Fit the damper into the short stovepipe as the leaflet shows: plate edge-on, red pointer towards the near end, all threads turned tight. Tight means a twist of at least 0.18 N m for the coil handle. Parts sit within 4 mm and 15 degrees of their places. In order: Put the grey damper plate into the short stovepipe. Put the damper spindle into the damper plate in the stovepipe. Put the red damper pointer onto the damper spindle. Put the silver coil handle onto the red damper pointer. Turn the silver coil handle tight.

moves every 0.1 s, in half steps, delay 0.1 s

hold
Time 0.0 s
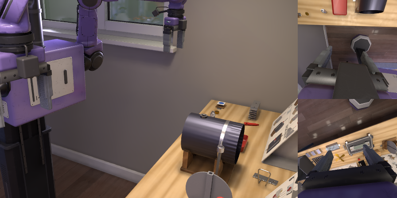C521 R443558389500600500559500581094e371530424 L530563568500600500441500419094e448509553

Le498496510
Le495490528
Le494484542
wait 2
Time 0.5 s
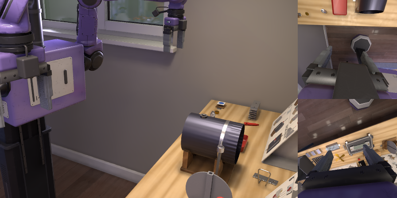C521 R443558389500600500559500581094e371530424 L530563568500600500441500419094e447508555

hold
hold
hold
B500500501
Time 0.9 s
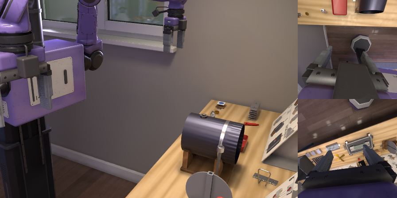C521 R443558389500600500559500581094e371530424 L530563568500600500441500419094e447507558

B500500506
B500500515
B500500525
R504498503 L501500504 B500500534
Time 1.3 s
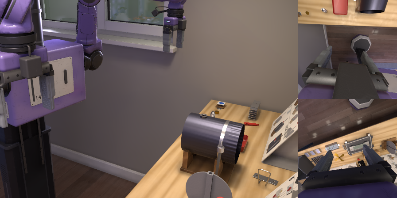C521 R445558390500600500557500582094e373530423 L530563570500600500443500418094e447507559

B500500543
B500500551
R502500502 L499500504 B500500558
R502500502 B500500565
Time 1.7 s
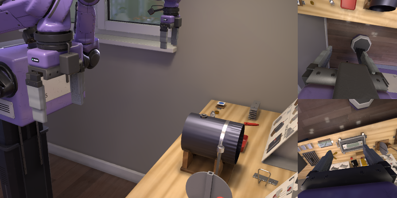C521 R462558397500600500548500588094e387530422 L526563585500600500452500412094e444507565

B500500572
B500500577
B500500581
B500500585
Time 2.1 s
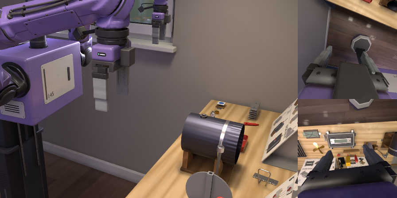C521 R488558414500600500530500595094e409530424 L514563611500600500470500405094e438507575

R500500502 L498500502 B500500588
B500500590
B500500591
B500500590
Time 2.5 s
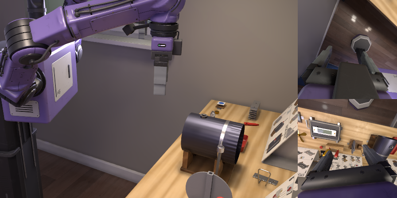C521 R516558441500600500507500600094e436530432 L494563639500600500493500400094e428507586

B500500589
B500500586
B500500584
B500500579
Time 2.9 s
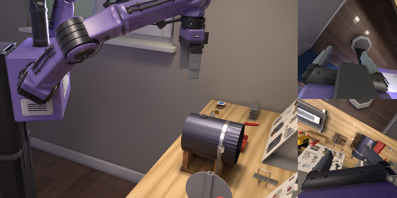C521 R538558479500600500479500598094e467530451 L463563663500600500521500402094e413507596

B500500574
B500500568
B500500561
B500500554
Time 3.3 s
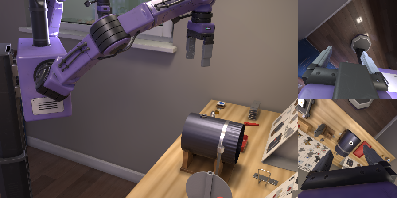C521 R546558507500600500462500593094e479530464 L440563675500600500538500407094e404507598

R501498496 B500500546
L502500498 B500500537
B500500528
R499500496 B500500519
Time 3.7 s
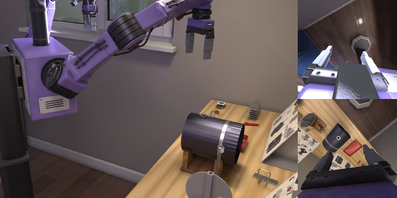C521 R549558528500600500450500587094e489530477 L421563680500600500550500413094e396507600

L502498498 B500500510
R499500496 L502498498 B504500503
R501500496 B515500500
B529500499
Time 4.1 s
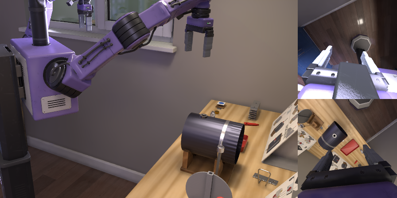C521 R550558534500600500447500585094e492530481 L417563681500600500553500415094e396507601

B542500499
B553500499
B562500500
B567500500
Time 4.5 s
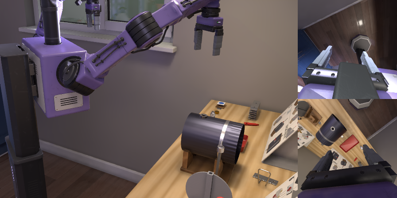C521 R562558541500600500447500585094e503530488 L429563689500600500553500415094e407507608

B568500500
B567500500
B563500500
B555500500
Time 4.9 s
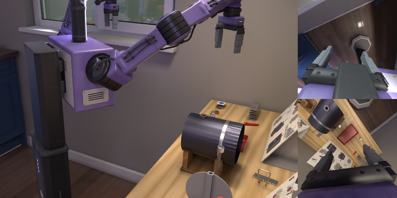C521 R588558557500600500447500585094e531530505 L455563705500600500553500415094e435507626

B544500500
B531500501
B517500500
B505500498
